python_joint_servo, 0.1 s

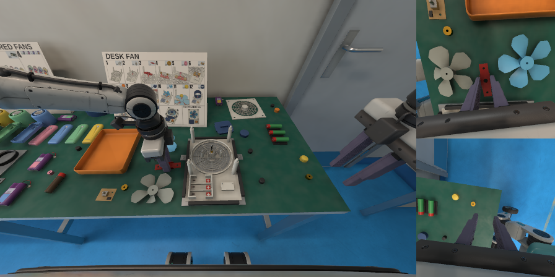R joints 132 80 -114 129 -73 99 -42, 316 -333 137, 0 0 -100, -100 -2 0, 40. L joints 107 36 -115 112 97 -71 -12, 412 146 13, 0 0 -100, 99 11 0, 24. Torso joints 276. Base. Head 0 48. Camera 149 0 443, 67 0 -74, 0 -100 0
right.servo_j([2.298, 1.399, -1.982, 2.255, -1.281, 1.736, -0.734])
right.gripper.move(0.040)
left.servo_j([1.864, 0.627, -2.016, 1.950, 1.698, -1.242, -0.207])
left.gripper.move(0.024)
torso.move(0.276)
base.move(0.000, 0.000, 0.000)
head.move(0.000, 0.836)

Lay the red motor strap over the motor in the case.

right.servo_j([2.298, 1.400, -1.982, 2.256, -1.281, 1.737, -0.735])
left.servo_j([1.888, 0.631, -1.994, 1.954, 1.728, -1.271, -0.212])
left.gripper.move(0.000)
